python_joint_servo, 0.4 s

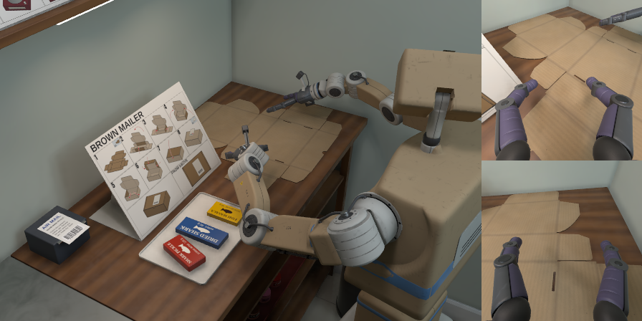R joints 69 24 -13 27 -44 -19 119, 735 -369 59, 82 27 -50, 24 -96 -13, 126, tips 0 -74 146, 0 74 147. L joints 58 0 -43 65 -34 -35 146, 625 -56 58, 65 -58 -50, -61 -79 13, 80, tips 0 49 146, 0 -48 147. Torso joints 427. Base. Camera -327 1030 1058, 54 -61 -58, -75 -67 0
right.servo_j([1.197, 0.427, -0.220, 0.475, -0.760, -0.329, 2.082])
right.gripper.move(0.126)
right.move_thumb(0.000, -0.074, 0.146)
right.move_index(0.000, 0.074, 0.147)
left.servo_j([1.019, 0.001, -0.756, 1.127, -0.591, -0.618, 2.547])
left.gripper.move(0.080)
left.move_thumb(0.000, 0.049, 0.146)
left.move_index(0.000, -0.048, 0.147)
torso.move(0.427)
base.move(0.000, 0.000, 0.000)

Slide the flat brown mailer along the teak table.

right.servo_j([1.128, 0.411, -0.219, 0.568, -0.681, -0.370, 2.127])
left.servo_j([1.005, -0.006, -0.771, 1.101, -0.556, -0.595, 2.519])
left.move_thumb(0.000, 0.050, 0.147)
